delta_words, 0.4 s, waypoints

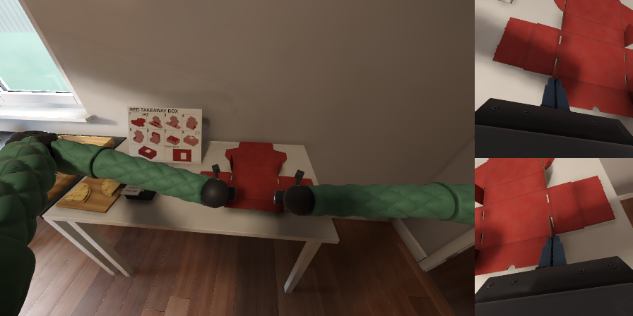R 191 561 453, 7 76 65, 99 0 -11, 2. L -53 562 478, 7 76 64, 99 0 -10, 2. Base. Head 5 38. Camera 641, 0 62 78, 100 0 0

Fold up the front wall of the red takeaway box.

R right 4 up 8 away 39 tipnear 28 tipleft 3 close 1 L right 3 up 8 away 39 tipnear 28 tipleft 3 close 2 B500500500
